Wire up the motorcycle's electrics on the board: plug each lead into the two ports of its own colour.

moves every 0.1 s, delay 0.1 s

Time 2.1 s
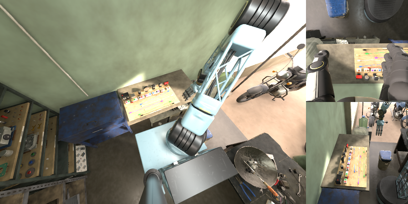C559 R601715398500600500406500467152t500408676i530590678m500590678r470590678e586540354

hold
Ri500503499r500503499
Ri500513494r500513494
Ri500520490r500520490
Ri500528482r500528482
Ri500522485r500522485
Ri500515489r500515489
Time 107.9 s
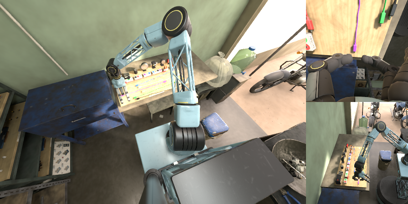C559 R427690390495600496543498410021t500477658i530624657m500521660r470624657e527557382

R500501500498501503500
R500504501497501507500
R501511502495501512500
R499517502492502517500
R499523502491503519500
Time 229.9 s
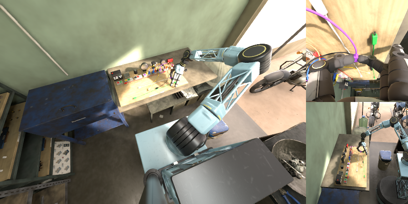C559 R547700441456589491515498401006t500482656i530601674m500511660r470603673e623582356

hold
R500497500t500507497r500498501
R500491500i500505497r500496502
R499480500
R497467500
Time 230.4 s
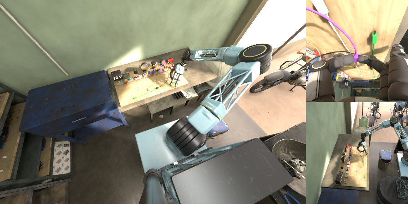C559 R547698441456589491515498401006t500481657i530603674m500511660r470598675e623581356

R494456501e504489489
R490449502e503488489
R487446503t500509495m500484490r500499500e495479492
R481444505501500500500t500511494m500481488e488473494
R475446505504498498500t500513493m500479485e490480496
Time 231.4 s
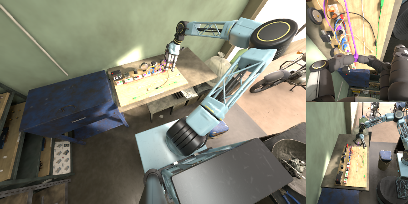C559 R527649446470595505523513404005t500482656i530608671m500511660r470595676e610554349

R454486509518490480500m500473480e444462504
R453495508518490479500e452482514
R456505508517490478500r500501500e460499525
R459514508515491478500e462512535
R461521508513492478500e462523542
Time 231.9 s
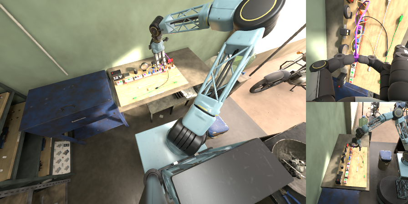C559 R504642451502594534550529418005t500482656i530608671m500511660r470594676e583539355

R464529507512492478500e462533546
R468535506511493478500e460540547
R473540505510495479500e453536541
R477542504509495481500e447529532
R481545503508496481500e444529527
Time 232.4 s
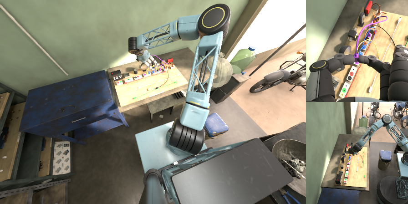C559 R486658456531578555571520432005t500482656i530608671m500511660r470595676e562556378

R485552502507497480500e442535526
R488556502506497480500e443541525
R491553501505498482500e450542521
R495546500504498485500e457536514
R499533499503499490500e466522506
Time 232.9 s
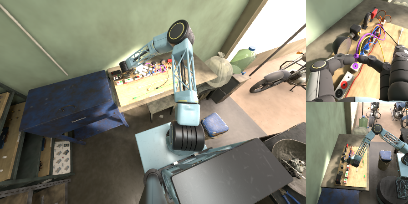C559 R478683458550556565579501438005t500482656i530608671m500511660r470595676e533574391

R500519499502500494500
R501508499
Rt500513493i500499501m500477484r500497501
Rt500509495i500497502m500482488r500494502
Rt500506497m500487492r500495502
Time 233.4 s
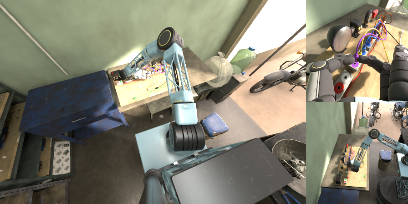C559 R478692458555549567579494439005t500482656i530607671m500511660r470594676e523581393

R500501500i500499500r500499500
R500503500i500501499r500502499
R500504500
R500504500i500505497r500503499
R500504500
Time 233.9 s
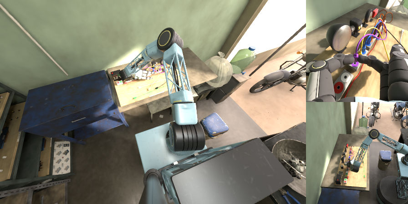C559 R478693458555549567579494439006t500481656i530602674m500511660r470591677e523581393

R499505500
R499505500
R500505499
R500504499
R500503500
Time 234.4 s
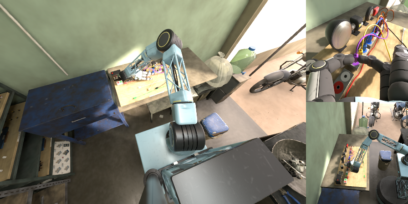C559 R477696458555549567579494439006t500481656i530607671m500511660r470594677e522583394

R501502501
R501502501
R501503501
R500504500t500508496m500485490r500501500
R500500500t500511495m500481488
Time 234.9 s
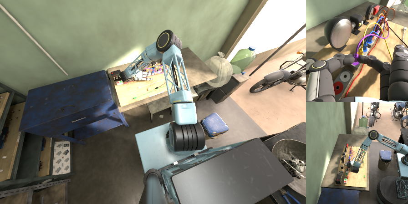C559 R477697458555549567579495439006t500481656i530607671m500511660r470594677e522584394

Rm500480487
hold
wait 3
Rt500510495m500482488r500498500
R501501500t500507497i500499501m500487492r500497501
R501503500r500498500
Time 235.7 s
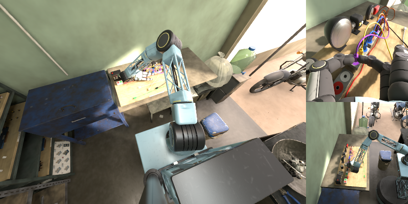C559 R477697458555549567579494439006t500482656i530607671m500510660r470594677e522584394

R500505500i500500499m500486491r500501500
R500507500t500509496m500483489
R501508500t500511495i500499500m500480487
R501509500t500513494i500494503m500477485
R501510500t500515493i500492504m500475483
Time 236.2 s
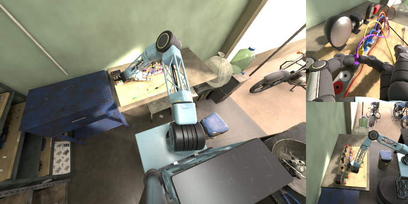C559 R477698458555549568579495439006t500482656i530606671m500511659r470594677e521585395

R501510501t500516492m500473480
R501510500t500516491i500495502
R501512500i500495502
R501514500
R501516500
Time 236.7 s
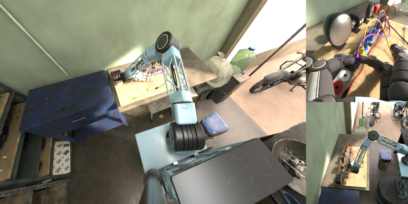C559 R477700458556549567579495439006t500482656i530597675m500511659r470595677e520586395

R500501501
hold
hold
hold
hold
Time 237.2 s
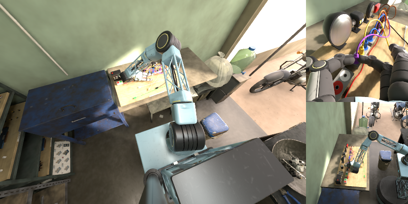C559 R477699458555549567579494439005t500482656i530595676m500511659r470594677e521585395

hold
R501501500
R501500500t500512494m500478486
R501499500t500504498m500492496
Rt500499500m500499500
Rm500501500
Rt500499500
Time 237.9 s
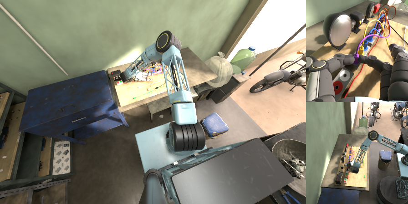C559 R477699458555549567579494439008t500481656i530595676m500512660r470594677e521585395

Rm500500499
Rt500497499m500502499
Rt500496499m500503499
hold
Rt500499500
Rt500501500
R500498499t500503500
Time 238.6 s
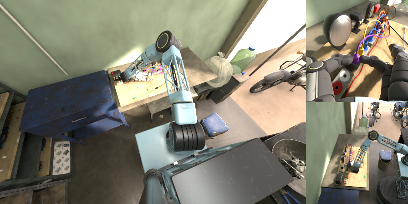C559 R477699458555549567579494439015t500477655i530595676m500516659r470594677e521585395

R499494498t500501501i500504498m500502501r500504498
R498488496500500501500i500515492m500504501r500516491
R497484494499500502500t500499502i500520489r500517491
R496482491497501505500i500520488m500504500r500516490
R495482488494503510500t500499501i500516489m500502500r500515489
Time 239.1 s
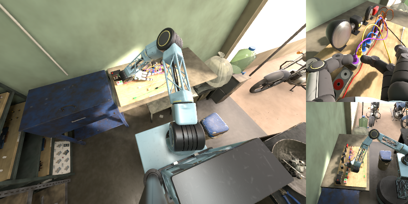C559 R476694456554551567579496439018t500478657i530610668m500519660r470609669e522581393

R495485483490506516500t500499501i500511492r500513490e533484496
R495489478487508521500r500510492e543487497
R493494470485509524500i500503497e547490496
R491497462484510525500r500503498e547495496
R490500458483511524500i500503497e547504498
